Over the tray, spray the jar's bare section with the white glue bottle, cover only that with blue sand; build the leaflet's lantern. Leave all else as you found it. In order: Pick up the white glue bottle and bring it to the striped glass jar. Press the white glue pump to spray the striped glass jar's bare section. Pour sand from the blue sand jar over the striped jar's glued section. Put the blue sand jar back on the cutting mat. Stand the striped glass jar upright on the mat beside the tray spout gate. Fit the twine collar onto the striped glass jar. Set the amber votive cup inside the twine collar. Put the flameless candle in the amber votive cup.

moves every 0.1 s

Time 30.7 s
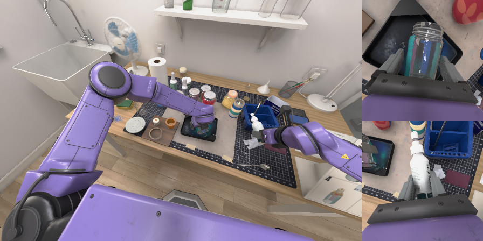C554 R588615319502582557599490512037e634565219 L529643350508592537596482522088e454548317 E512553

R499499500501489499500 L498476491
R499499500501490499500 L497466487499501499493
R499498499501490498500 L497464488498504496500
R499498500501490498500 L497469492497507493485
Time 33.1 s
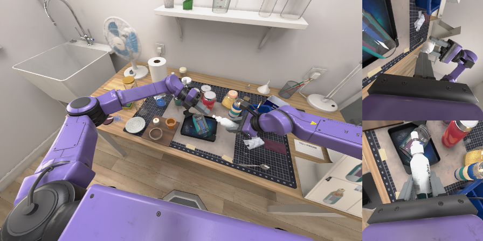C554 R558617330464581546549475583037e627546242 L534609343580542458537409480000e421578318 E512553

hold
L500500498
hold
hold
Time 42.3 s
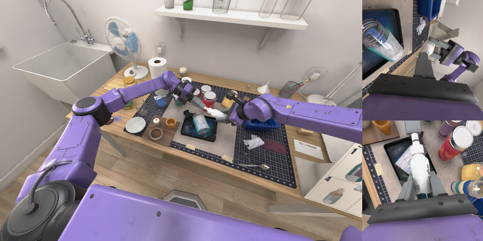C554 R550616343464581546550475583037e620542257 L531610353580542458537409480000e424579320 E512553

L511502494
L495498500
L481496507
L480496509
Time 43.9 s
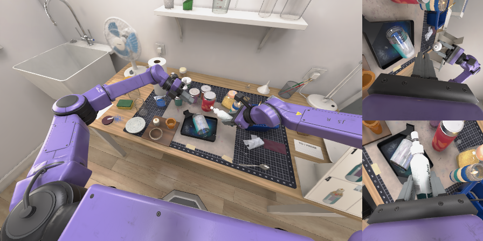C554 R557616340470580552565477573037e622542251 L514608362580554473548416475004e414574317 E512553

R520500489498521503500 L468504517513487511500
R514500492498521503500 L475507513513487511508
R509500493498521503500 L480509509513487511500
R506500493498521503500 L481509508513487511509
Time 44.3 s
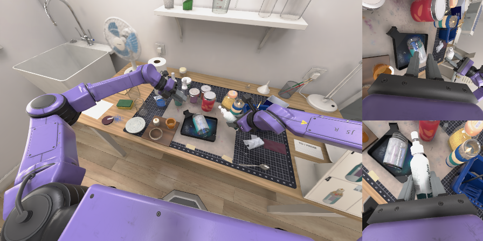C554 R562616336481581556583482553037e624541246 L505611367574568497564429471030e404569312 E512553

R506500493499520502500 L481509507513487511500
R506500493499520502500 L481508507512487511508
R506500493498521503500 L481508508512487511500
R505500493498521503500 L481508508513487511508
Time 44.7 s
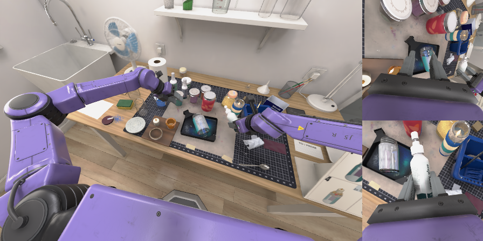C554 R565616334494582558595486529037e623539247 L497614370562576520578444473046e398564308 E512553

R505500493498521503500 L480508508513486511500
R505499492499520503500 L480508507513486511509
R505500492499520503500 L479508507512487511500
R504501492498520503500 L479507507513487511508
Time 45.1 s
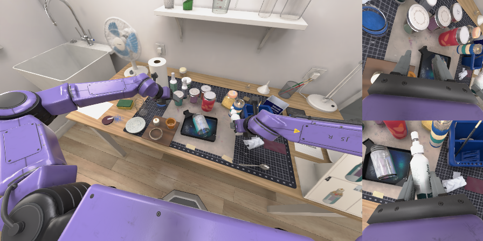C554 R567616331506582556600491503037e621537248 L490617373546578543589459479063e395560305 E512553

R503503493498520503500 L479507507513487511500
R503503493498520503500 L479507507513486511508
R502503493498521503500 L479506507513486511500
R502504493498521503500 L479506506513486511509
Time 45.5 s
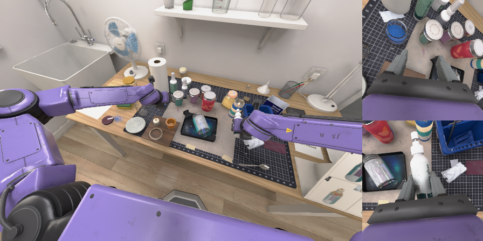C554 R568617328517584551597495476037e618535252 L482620375526574562596475490080e395558304 E512553

R501505493499521503500 L479505506513486511500
R501505493499520503500 L479506506513486511506
R500506493498520503500 L481510508513487512500
R500506493498520503500 L483516510512486512500
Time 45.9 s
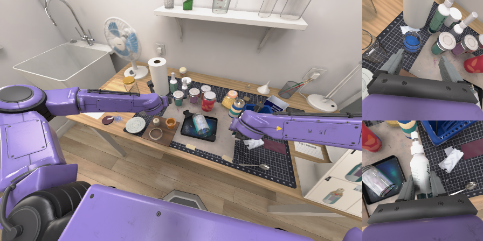C553 R568620326526586543587498451037e615534257 L474622378504564577599489503085e398557306 E512553

R499507494498520503500 L486527513512486512500
R498508494498519502500e488498514 L489533515512487511500
R498505496499513502500e490498510 L494526510508491507500
R499502498 L497512505504496503500
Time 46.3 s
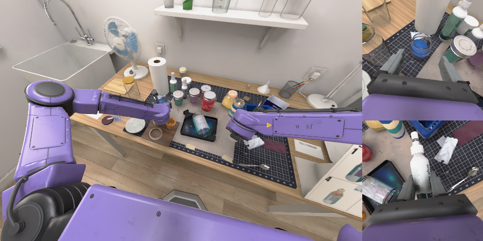C554 R567622323532588535575499434037e611534262 L471632382486553583599499517085e409559313 E512553

L499502500
hold
hold
hold
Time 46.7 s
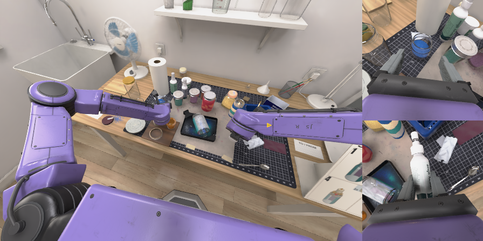C554 R567622324532588536575499434037e611534262 L471632383486553584599499517085e410560314 E512553

hold
R498503498500508501500 L497509511
R497507496499516502500 L494518523500500501500
R496510495498520502500 L491525531
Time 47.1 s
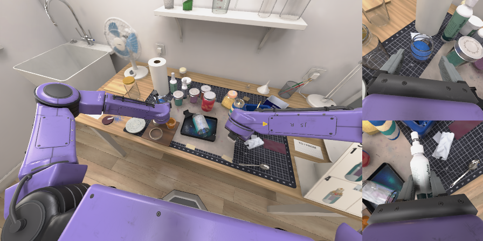C553 R567624323535589531566500425037e609534265 L470637388485553584599500517085e411562315 E512553

R496511495498520503500 L491525532
R495510494499520503500 L492524530500501500500
R495509493499520503500 L492520526
R496510493498521503500 L495514518
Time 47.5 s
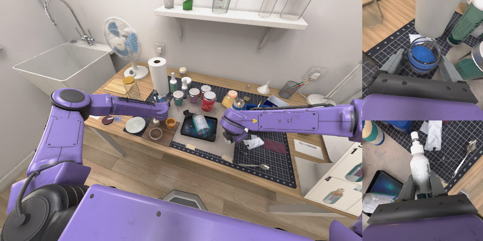C554 R565628320538590519544501410037e606537270 L467645399486553584599500517085e415568317 E512553

R496512494498521503500 L498507509
R497522495498520503500 L500502504
R499530496499519503500 L500500501500500500474
R500536498500513502500
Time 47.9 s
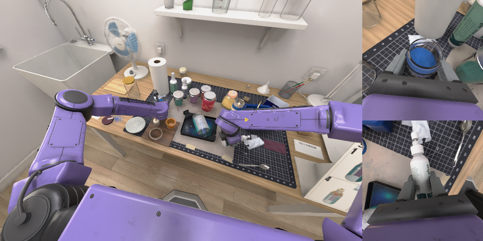C554 R564637319538592507519500402037e604542275 L467646401486553584599500516072e416570318 E512553

R500535499 L500497499
R500530499 L501482496
R500523499 L503466491500501501500
R500513499 L511460485501504504500
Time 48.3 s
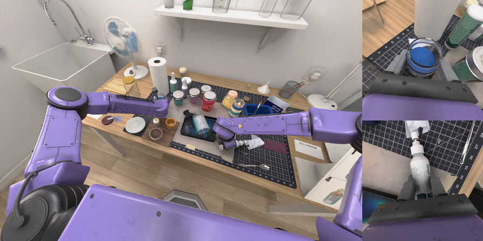C554 R564647318538592506517500401037e603549279 L467639398486553584599501515071e414566316 E512553

R500506499500500501510 L519466479501507508500
R500502500500500501503 L528475476502510512500
R500500500500500500514 L534481475502512515500
R500493500 L537484474502513516500
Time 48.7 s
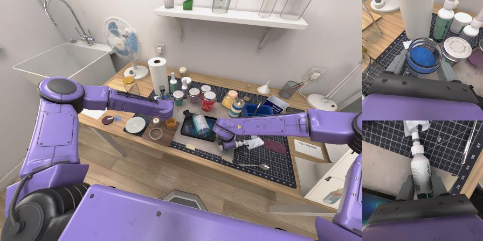C554 R564648319537593506517500401058e603550279 L478630389490549586599517502071e416558316 E512553

R500483500 L537485473502513517500
R500470500500499500500 L536486473502513517500
R501460500499498501503 L535487475502513516500
R504460502498495502500 L532489479501513516500
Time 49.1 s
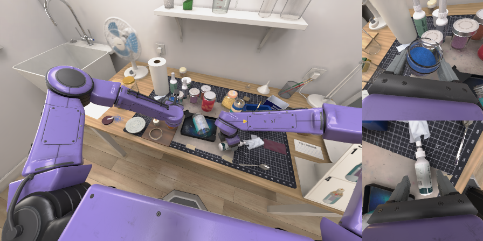C554 R564637319537593507518500402064e605545276 L491625380495545589592537486071e426551318 E512553

R507467503496492502503 L529490482501513516500
R511477505494487503500 L526492486502514516500
R514484507493484504504 L524494489502514516500
R516488508492482505500 L522496491502514516500
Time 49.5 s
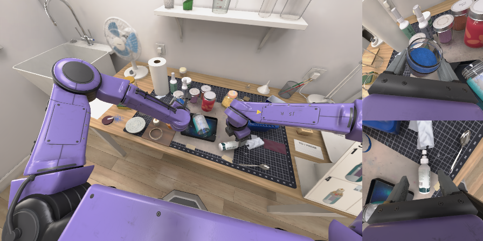C554 R569628321531595505535494407071e609541270 L501622375501543590578556472071e435546317 E512553

R516489508492481505504 L521496492502513516500
R516489508492481505500 L519496493502513516500
R516489508492481505503 L519496493502514516500
R516489508492481505500 L519496493501514516500
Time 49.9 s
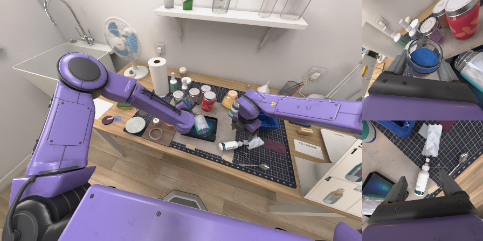C554 R575624324524597502558488420079e613540265 L508621372509542590558572461071e441543316 E512553

R515490508492481505504 L519496493501513515500
R516489508492481506500 L519496493502513515500
R516489507492481506504 L519497493502514516500
R516489507492481505500 L519497492502514516500
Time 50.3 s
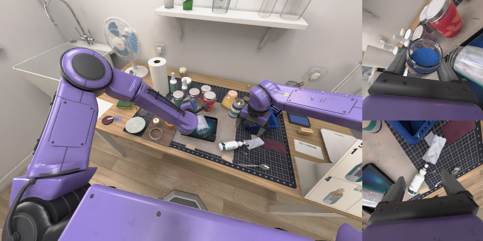C554 R581620327516599497577485438087e615540262 L516620369516542589534582455071e446540315 E512553

R516489507492481505504 L519496492502513516500
R517489507492481505500 L519497492502513516500
R517489507492481505503 L518497493502513515500
R517489507492481505500 L512497495501509510500
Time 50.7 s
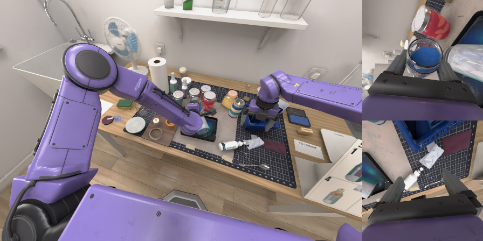C554 R587616330511599489591485461094e615540262 L523619366522544587509588453071e451536312 E512553

R515489507493482505500
R509492505495488503500 L501499500
hold
L499499500
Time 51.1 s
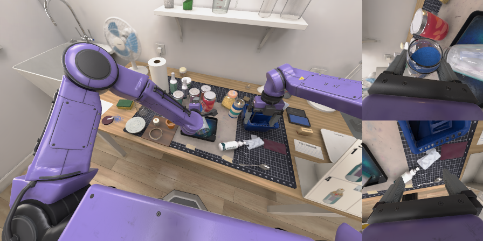C554 R590613331509598485596487475094e614539263 L523619366523544587507588453071e452536312 E512553

hold
L500499499
hold
hold
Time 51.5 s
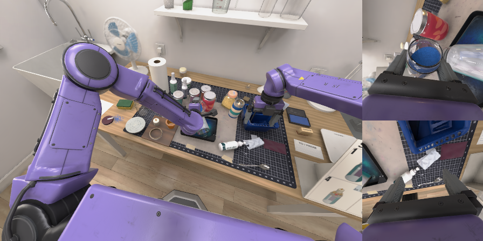C554 R590613331509598485596487474094e614539263 L523619366523544587507588453071e452536312 E512553

L500499500
hold
hold
L502498499504500504500
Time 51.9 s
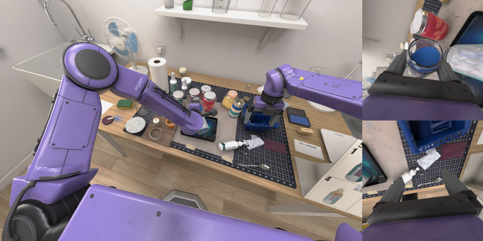C554 R590613331509598485596487474094e614539263 L523619366522544587506588453071e452536312 E512553

L504497500508500509500
L505496500510500512500
R501500499 L505497499510500512500
L504497499510500512500
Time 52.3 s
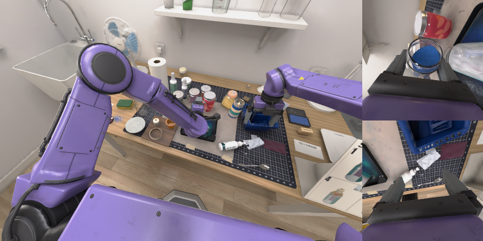C554 R590614331509598485596487474094e614539263 L525618366517536592493593465071e460535309 E512553

L504497499511500512500
L504497500511500512500
L505497500510500511500
L505496500510500511500e522505491
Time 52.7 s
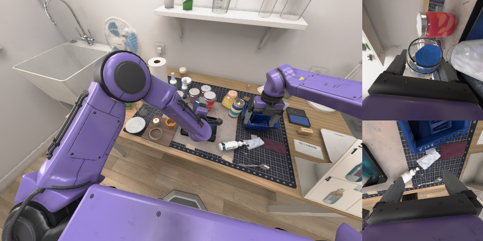C554 R591613331509598485596487474094e614539263 L527617366512525596478595478071e471535305 E512553

L505496499510500511500e517508495
L501497498509500510500e511507498
L497498498507500508500
L492498497505500505500e501501500
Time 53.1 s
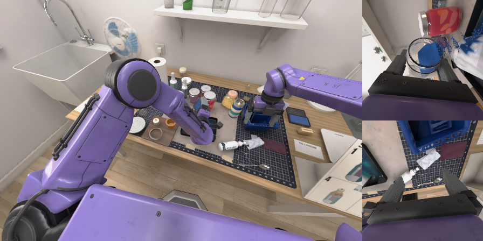C554 R591613331509598485596487474094e614539263 L527616366510516598467594488071e476537303 E512553

L489498496503500504500e496500502
L487498496502500503500e492499504
L486499496502500502500e493499503
L486499496502500502500e494499503
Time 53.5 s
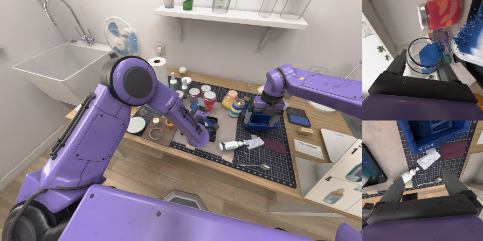C554 R591613331509598485596487474094e614539263 L522616364509514599464593491071e474537304 E512553

L487499496502500502500e495499502
L488498495502500503500e497498501
L490498495503499502500
L494498492503499502500
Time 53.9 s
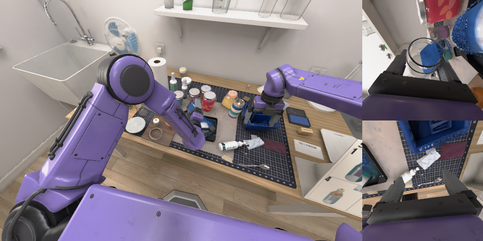C554 R591613331509598485596487474094e614539263 L518616363509511599461592493071e472536305 E512553

L499499490502500502500e503501498
L502499488502500503500e501502500
L503498488e502503500
L505498489502500502500e504503500
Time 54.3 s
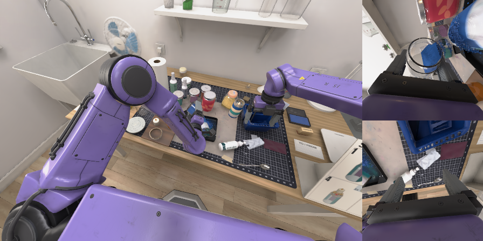C554 R591613331509598485596487474094e614539263 L519615358508509599458591495071e474536304 E512553

L507499491502500502500e505504500
L509499495502500502500e504506501
L512499499502500502500e504507502
L513498502502500502500e503508503
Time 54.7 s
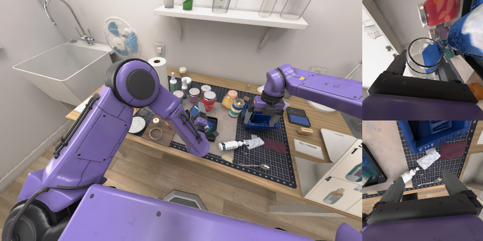C554 R591613331509598485596487474094e614539263 L522615357508507599455589497071e475538305 E512553

L513498502502500502500e504509503
L513499502502500502500e503509503
L513499502502501502500e504509502
L513499502502501503500e504509502
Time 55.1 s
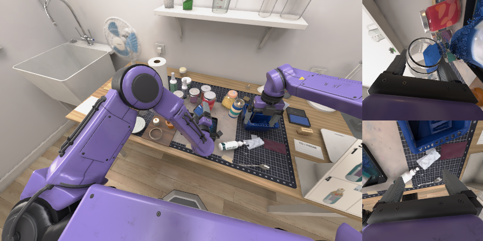C554 R591613331509598485596487474094e614539263 L527615358508504600453588500071e476542306 E512553

L513498501502501502500e504509502
L512498499502500502500e503508502
R500500500 L509499496502500502500e504507501
L507499493502500502500e505505499
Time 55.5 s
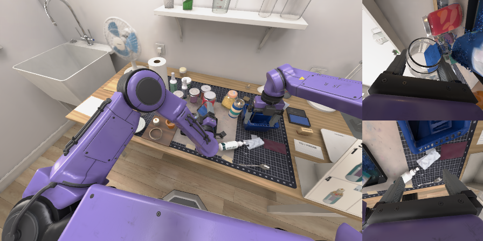C554 R591613331509598485596487474094e614539263 L532614357508502600450587502071e478545306 E512553

L504499489502500502500e505503498
L503499487502500502500e505503498
L502499487502500503500e505502498
L498499490503500503500e503502499
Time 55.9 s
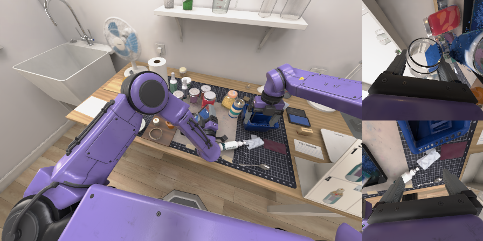C554 R591613331509598485596487474094e614539263 L533614353508500600447585504071e479546306 E512553

L494498493
L489498495502500502500e497499501
L488498496502500502500e496498502
L487499496503500503500e496499502
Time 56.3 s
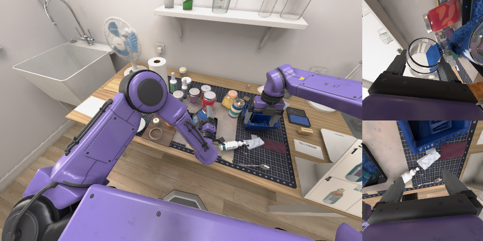C554 R591613331509598485596487474094e614539263 L529614351508498600445583507071e479545306 E512553

L487499496e496499502
L487499496502499502500e497499501
L487499496502499502500e496498502
L488500497500500500500
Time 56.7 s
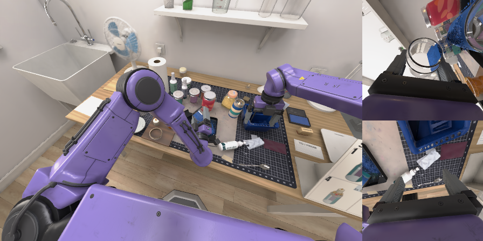C554 R591613331509598485596487474094e614539263 L524613349508495600443582509071e477545307 E512553

L489501499497500496500
L491503502493500491500
L493504504489500487500
L494505505487500485500e468503515
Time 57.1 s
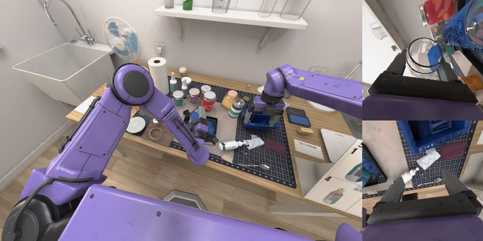C554 R591613331509598485596487474094e614539263 L521615350508505600453588499071e470545311 E512553

L495505504486500484500e465504515
L495506504486500483500e464507514
L495506504486500483500e461510514
L495505505487500484500e460513513
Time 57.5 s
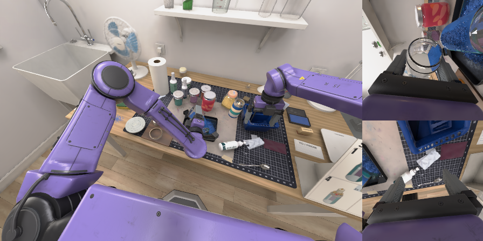C554 R591613331509598485596487474094e614539263 L519617352511521597473595482071e457547316 E512553

L495505504487500484500e460515511
L495505504486500483500e460515508
L496505504487501484500e463515505
L498502503492501489500e474511503
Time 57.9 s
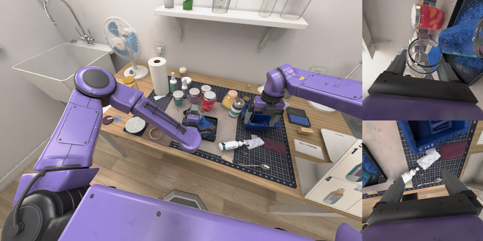C554 R591613331509598485596487474094e614539263 L518619353517535592493594465071e442553320 E512553

L499501501
L500500500499500499500
hold
L500499500
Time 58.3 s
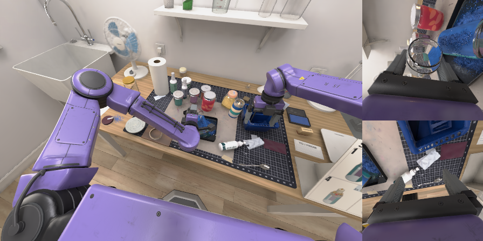C554 R591613331509598485596487474094e614539263 L518619354518537591495593464071e439555320 E512553

hold
hold
hold
L495500505499496494500
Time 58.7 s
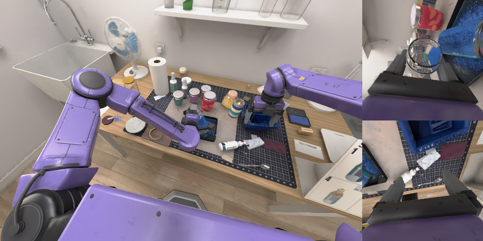C554 R591613331509598485596487474094e614539263 L517619354518537591495593464071e439555320 E512553

L490501510498491487500
L486502514498489483500
L485502514498488483500
L485501514498488483500
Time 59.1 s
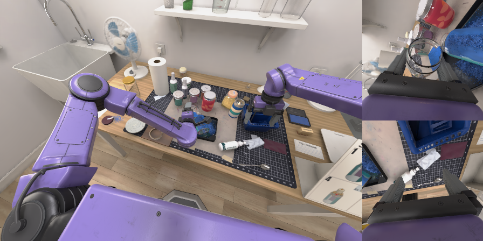C554 R591613331510598485596487474094e614539263 L513620359512537592520590462071e434558321 E512553

L486501514498488482500
L486501514498489482500
L486502514497489483500
L486502514497489483500
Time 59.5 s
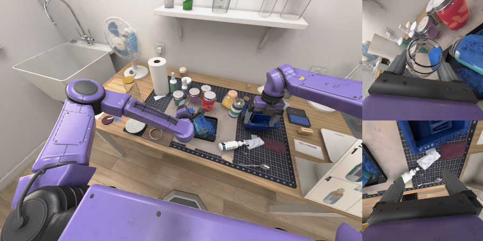C554 R591613331509598485596487474094e614539263 L507620364507538592546581463071e429563321 E512553

L485502514498488483500
L486502513498488482500
L486501513498489482500
L486502513497489482500
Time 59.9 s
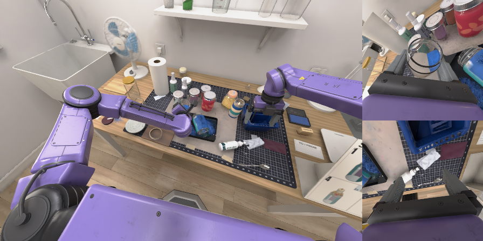C554 R591613331509598485596487474094e614539263 L502621369502540592568566470071e424568320 E512553

L486502514498489483500
L485502514498488483500
L483503515498488483500
L480505517498488483500
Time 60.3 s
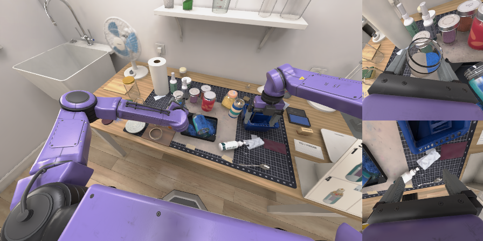C554 R591613331509598485596487474094e614539263 L496623375497543590586548480071e419572319 E512553

L476507520498488483500e482515493
L470509523498488483500e480517491
L466511524498487484500e479515490
L463512526499487484500e479513489
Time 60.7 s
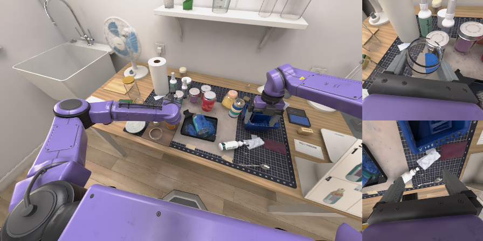C554 R591613331509598485596487474094e614539263 L485626384492547588596527494071e412578316 E512553

L463513526499487484500e483512490
L463513527499487484500e484512490
L464514526498487484500
L470517523499489487500
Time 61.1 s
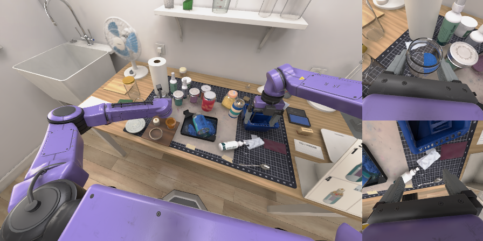C554 R591613331509598485596487474094e614539263 L471632394487551585599507511071e406582312 E512553

L477521519499492490500
L487527514
L494530510
L499525505500500500500
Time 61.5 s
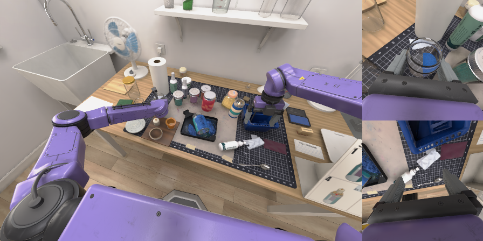C554 R591613331509598485596487474094e614539263 L466642400486553584599500516071e406586311 E512553

L501516502
L501508500
R498500500 L500503500500500500510
R486503504499497501500 L500501500500500500506
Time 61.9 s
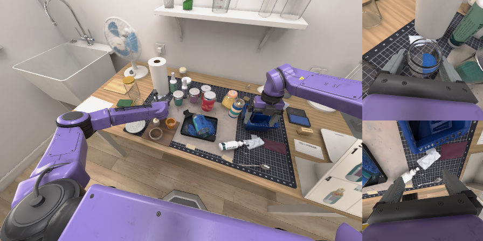C554 R590613332509598485596487475094e614539263 L466645400486553584599500516081e407588312 E512553

R472506508498494502500 L501499498500500500504
R457509513496491503500 L502493490
R448511517495489503500 L503484481
R443512517495488504500 L504476471499500500500
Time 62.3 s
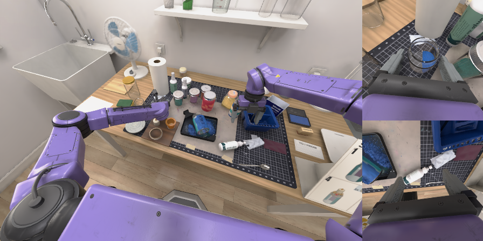C554 R574617337508598481599489487094e606541272 L467642396486553584599500516085e406587311 E512553

R441512517495487504500 L504474463497501500500
R441512518496487504500 L503477457492503500500
R441513518496487504497 L501483454488506500500e476488485
R442513518496487504500 L498489451484507500500
